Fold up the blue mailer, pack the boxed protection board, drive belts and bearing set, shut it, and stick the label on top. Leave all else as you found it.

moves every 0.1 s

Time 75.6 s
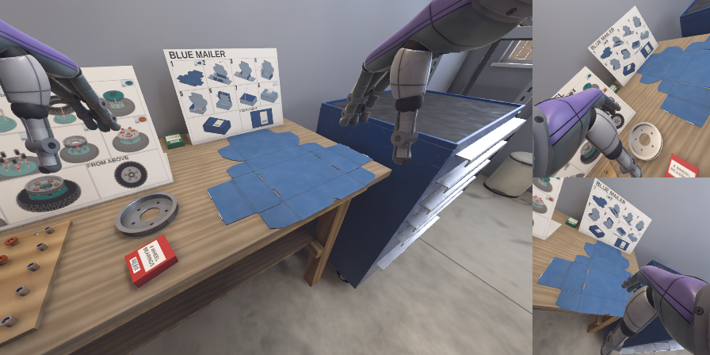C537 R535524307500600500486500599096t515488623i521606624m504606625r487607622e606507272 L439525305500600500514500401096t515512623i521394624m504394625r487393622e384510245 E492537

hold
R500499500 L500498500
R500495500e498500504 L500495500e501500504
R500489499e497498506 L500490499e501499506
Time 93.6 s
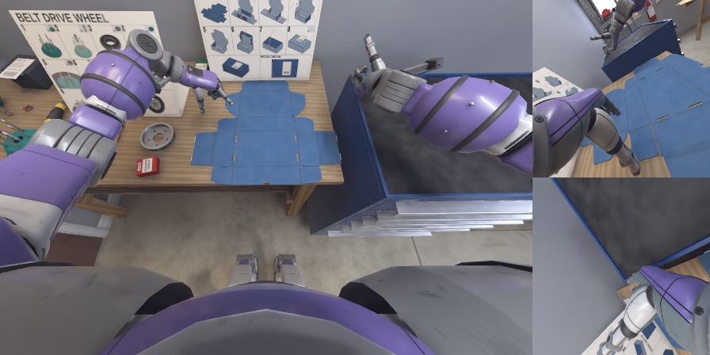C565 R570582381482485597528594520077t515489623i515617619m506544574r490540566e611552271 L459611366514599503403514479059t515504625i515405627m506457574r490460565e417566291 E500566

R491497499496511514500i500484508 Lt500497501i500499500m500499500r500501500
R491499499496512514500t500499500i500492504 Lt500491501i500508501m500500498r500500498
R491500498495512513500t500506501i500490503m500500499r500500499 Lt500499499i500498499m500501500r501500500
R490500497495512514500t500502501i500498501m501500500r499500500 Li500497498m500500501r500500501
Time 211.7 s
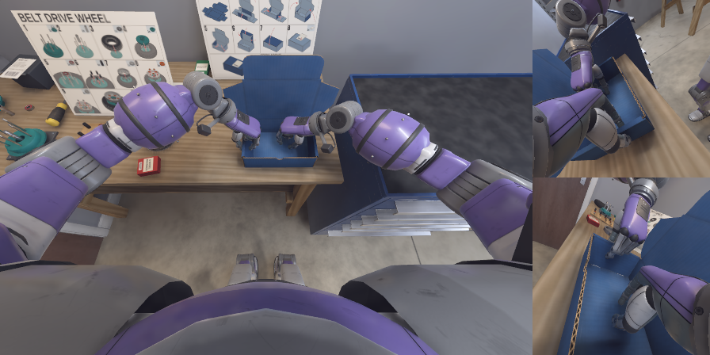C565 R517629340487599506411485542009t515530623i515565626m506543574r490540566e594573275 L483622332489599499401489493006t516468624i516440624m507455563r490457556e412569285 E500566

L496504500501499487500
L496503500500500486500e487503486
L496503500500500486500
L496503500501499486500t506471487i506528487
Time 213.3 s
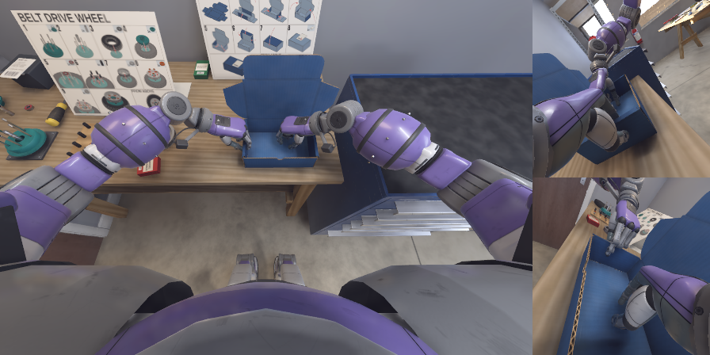C565 R517629340487599506410486542009t515530625i515565626m506543574r490540566e594572275 L482622332524597502403524493000t517460622i516442625m507455563r490457556e404574273 E500566

L503506501499501514500t504484494
Rt497478501 L503510500499501512500t503484494i504520492
L502515500499501510500i504519492
L501520499499501508500t502485494
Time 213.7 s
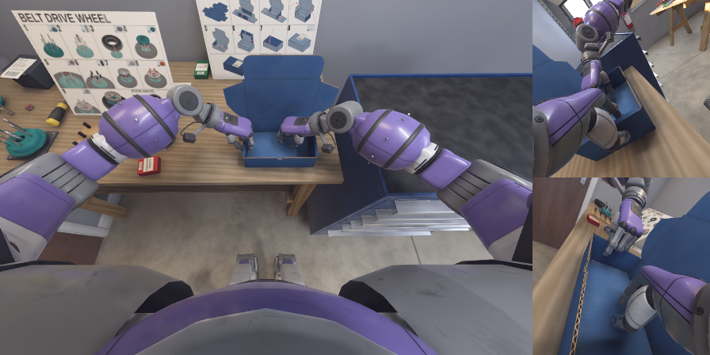C565 R517629340487599506410486542009t515530623i515565626m506543574r490540566e594573275 L482623333509600501401509494000t518461622i522443625m507455561r490457556e407571278 E500566

L500519498t499484494i497517492
L499517498498500502500
Lt499484494
Rt498477503
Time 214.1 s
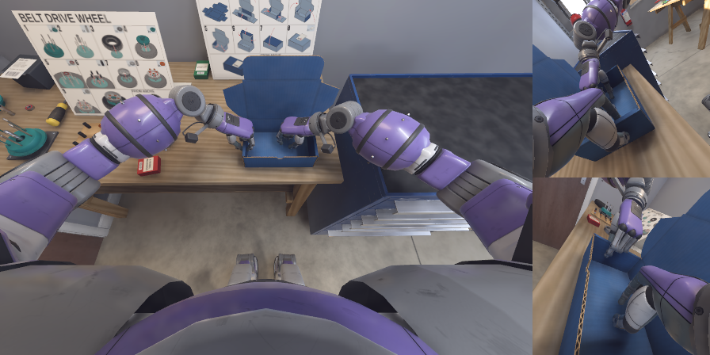C565 R517629340487599506410486542009t514531623i515565626m506543574r490540566e594573275 L482623333507600501400507494000t516463623i518444624m507454560r490457556e407571279 E500566

hold
hold
Rt499477503 L499506500t500487495i500512495
L500498500t500491497i500508497
L501497501t501497499i500503499m500499500
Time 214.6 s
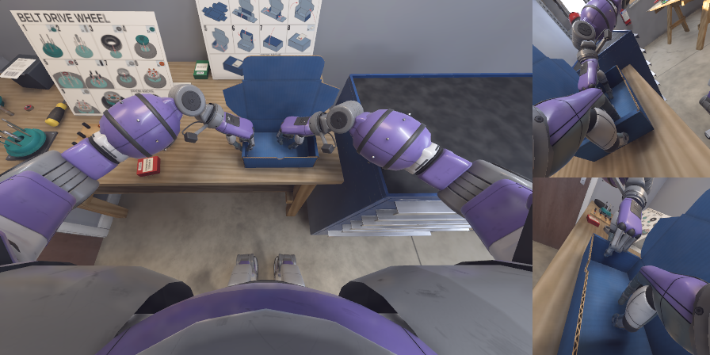C565 R517629339487599506411486542009t515530624i515565626m506543574r490540566e594572274 L482623331505600500400505494000t514463623i517444624m506455562r490457556e407571279 E500566

L501497502t502500500i502500500m500499499
Lt502501500i501499500
Lt501501500i501499500m500500499
Rt497477502 Lt500502500i500498500
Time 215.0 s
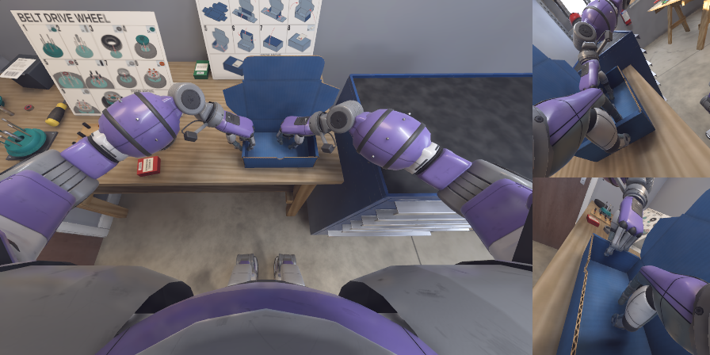C565 R517629340487599506410486542009t516530624i515565626m506543574r490540566e594572274 L482622332506600500400506494003t516466623i518442624m507454561r490457556e407571279 E500566

Lt500507500i500493500m500501503r500501502
Lt499509501i498492501m500501505r500501505
Li497493501m500503508r500501505
Rt497478502 Li498496501m500500506r500501506
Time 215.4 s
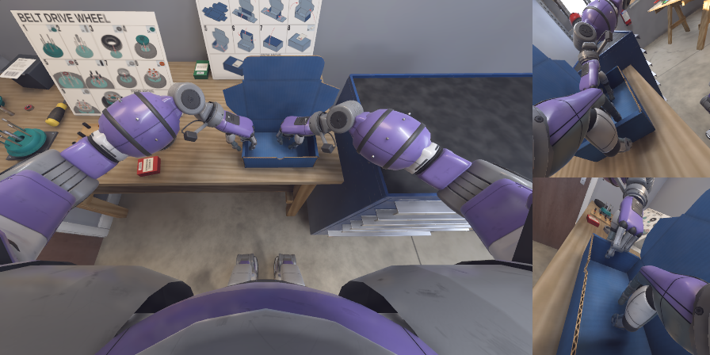C565 R517629340487599506410486542009t516530624i515565626m506543574r490540566e594572275 L482622332506600500400506494015t515474624i516433625m507456567r490458561e407571279 E500566

Lm500500506r500501505
Lm500500505r500501504
L500498501t500502500i500498500m500501504
L500480501t500502500i499497500m500501503
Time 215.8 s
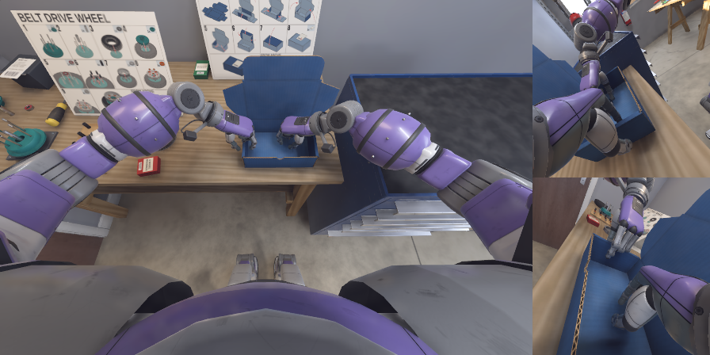C565 R517629340487599506411486542009t516530624i515565626m506543574r490540566e594572275 L482621332506600500400506494017t515476624i516431626m507456573r490460566e407570279 E500566

R504513496t496478502 L500462500
R504495496 L497461496500498500500t500504500i500496500
R504473497t497478501 L493472491499495501500t500502500i500498500e483485495
R501455500t500494500 L490484485499492500500t500506500i500494500
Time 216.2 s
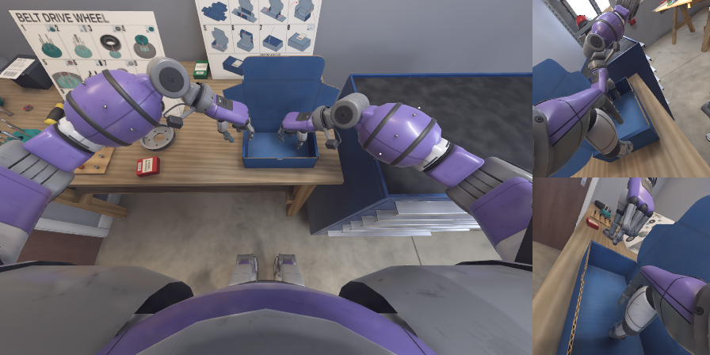C565 R518621338488599506410487542029t512510626i515565626m506543574r490540566e596570274 L480605328505600501401505489022t515479624i515427626m507457574r490460566e401565279 E500566

R500451499t502512499i499501500 L486493481500491500500t500502500i500499500
R500459494500500499500t503516499i500501500 L484498479499490500500t500507500i500494500
R501469490501501499500t502510499i500504500e511485501 L485498480499490500500t500502500i500499500
R502482487501502498500i500504500 L486498480500490500500t500507500i500494500
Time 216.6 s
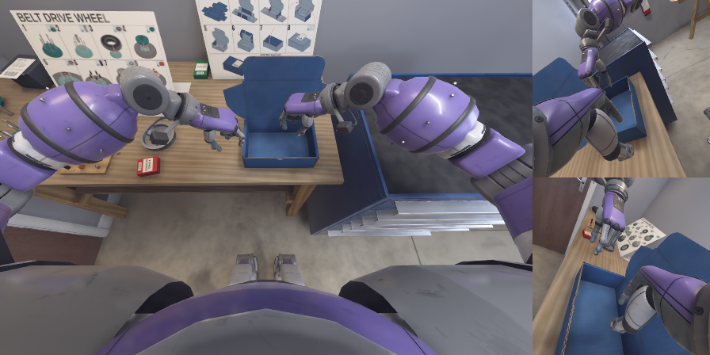C565 R518604336489599508411487543016t515524625i515567626m506543574r490540566e601563275 L473603320505600501404505474029t515484624i515423626m507457574r490460566e392561269 E500566

R502493485502503497500 L487497480500490500500t500501500i500499500
R501497482502504496500t501497500i500505500 L486497479499491500500t500506500i500494500
R502499481502504496500t501498500i500502500 L485498480499491500500t500502500i500498500
R502500481502504496500t500494500i500506500 L485498480500490500500t500507500i500493500
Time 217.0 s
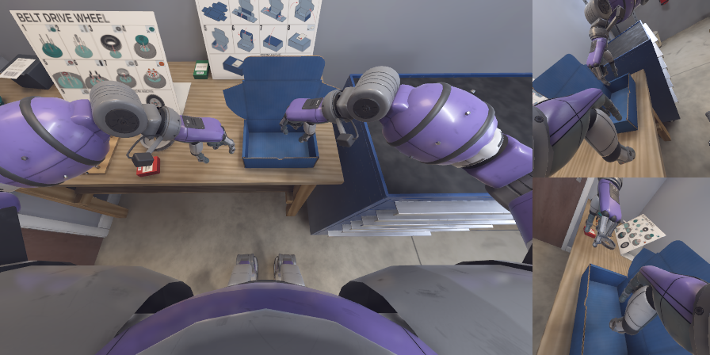C565 R519602328496599512413490548021t515522625i515572626m506543574r490540566e605562272 L467601311505600502409505460037t515489624i515418626m507457574r490460566e384555259 E500566

R502500481502504496500t500498500i500501500 L487498481500491500500t500509500i500491500
R502499481502504496500t500494500i500506500 L492498488499494500500
R502499481503503496500t500499500i500501500
R502500482502503496500t500494500i500506500 L500502500
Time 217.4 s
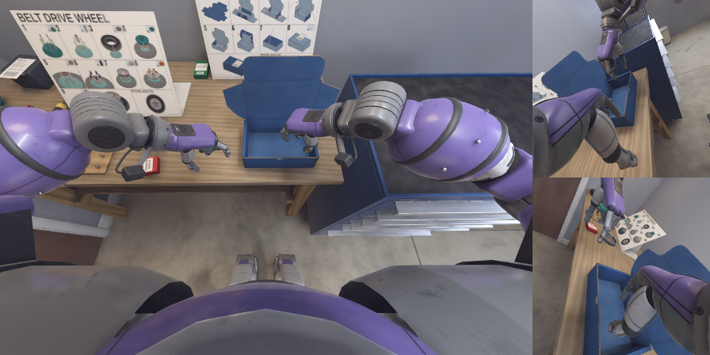C565 R521601320502599516415494552027t515518625i515576626m506543574r490540566e607562268 L464600307504600502412505453049t515497624i515409626m507457574r490460566e379549253 E500566

R502499483502504497500t500493500i500507500
R501500489501502498500
R500500496
hold
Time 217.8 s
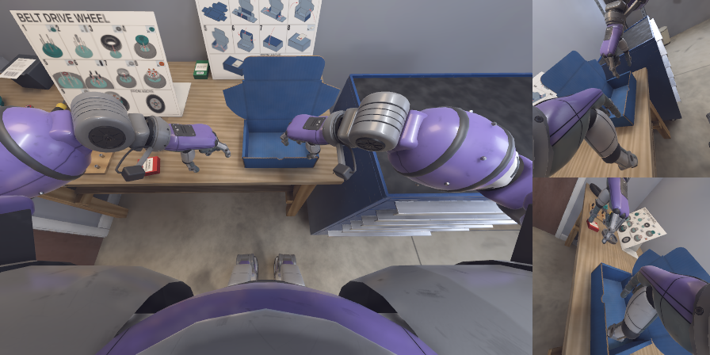C565 R521601316505598517416495554037t515511625i515583626m506543574r490540566e608563266 L464601307504600502412505453050t515498624i515409626m507457574r490460566e380550253 E500566

hold
hold
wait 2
B501502500
B502506500
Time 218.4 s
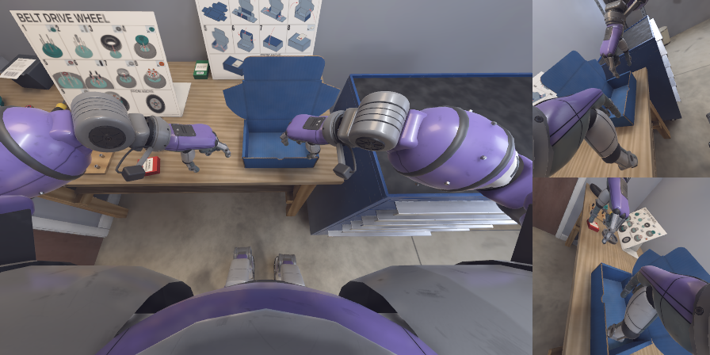C565 R521601316505598517416495554037t515511625i515583626m506543574r490540566e607563266 L464601307504600502412505453050t515498624i515409626m507457574r490460566e379550253 E500566

B503509500
B503511500
B504513500
B505516500
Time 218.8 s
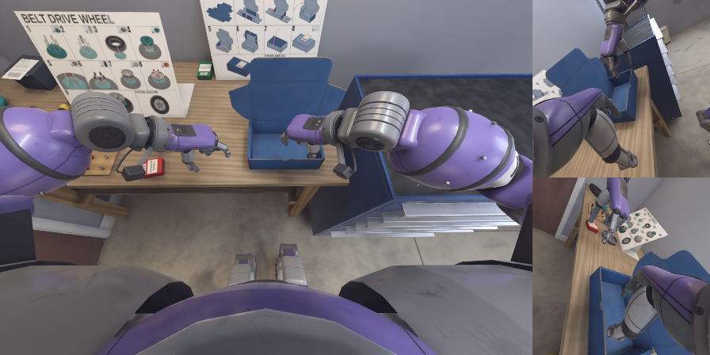C565 R521601316505598517416495554037t515511625i515583626m506543574r490540566e607563266 L464601307504600502412505453050t515498624i515409626m507457574r490460566e379550253 E500566

B507519500
B507522500
B508523500
B509526500
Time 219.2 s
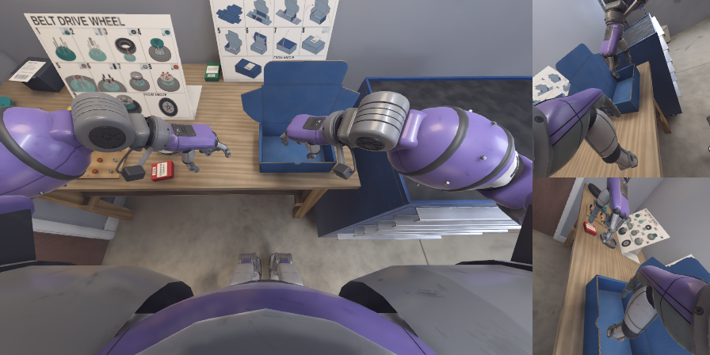C565 R521601316505598517416495554037t515511625i515583626m506543574r490540566e607563266 L464601307504600502412505453050t515498624i515409626m507457574r490460566e380550253 E500566

B509527500
B510530499
B510531499
B511533500
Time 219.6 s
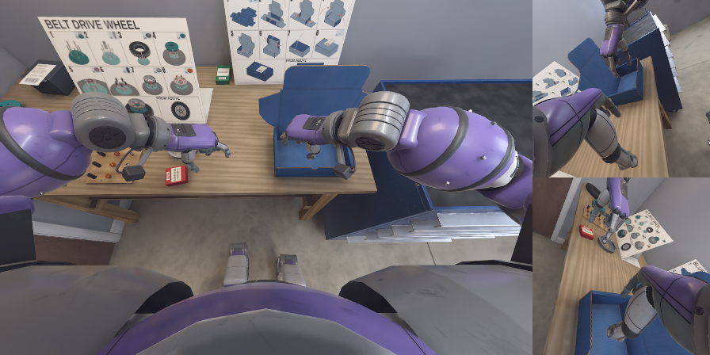C565 R521601316505598517416495554037t515511625i515583626m506543574r490540566e607563266 L464601307504600502412505453050t515498624i515409626m507457574r490460566e379550253 E500566

B511534500
L500500500 B512536500
B512537500
B513538500
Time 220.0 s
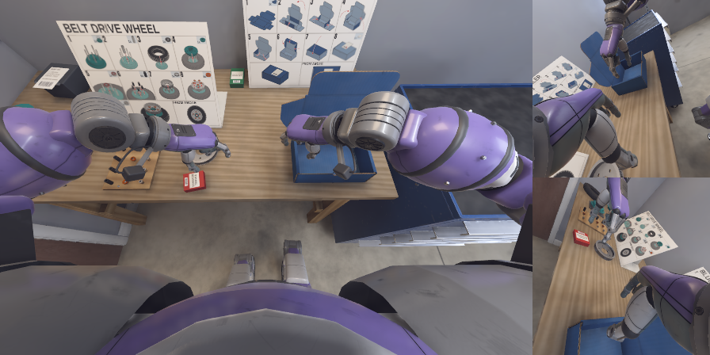C565 R521601316505598517416495554037t515511625i515583626m506543574r490540566e607563266 L464601307504600502412505453050t515498624i515409626m507457574r490460566e379550253 E500566

B513538500
B513538500
B513539500
B513539500
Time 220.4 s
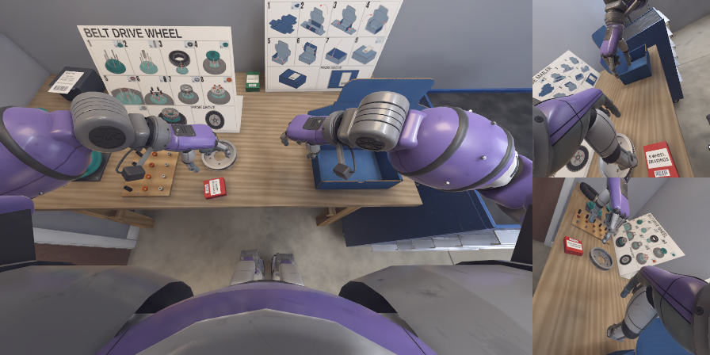C565 R521601316505598517416495554037t515511625i515583626m506543574r490540566e607563266 L464601307504600502412505453050t515498624i515409626m507457574r490460566e380550253 E500566

B513539500
B513539500
B513539499
B513538499
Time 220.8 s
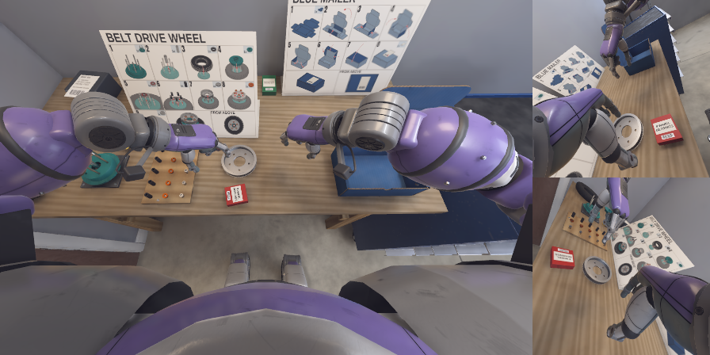C565 R521601316505598517416495554037t515511625i515583626m506543574r490540566e607563266 L464601307504600502412505453050t515498624i515409626m507457574r490460566e380550253 E500566

B512537500
B512536500
B512535500
B511533500
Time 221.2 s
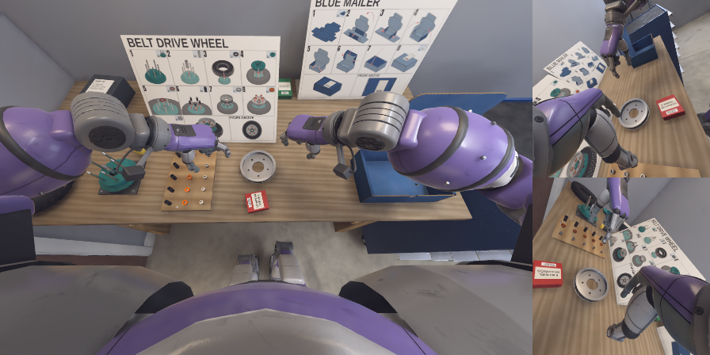C565 R521601316505598517416495554037t515511625i515583626m506543574r490540566e608563266 L464601307504600502412505453050t515498624i515409626m507457574r490460566e380550253 E500566

B510532500
B510529500
B509528500
B508526500
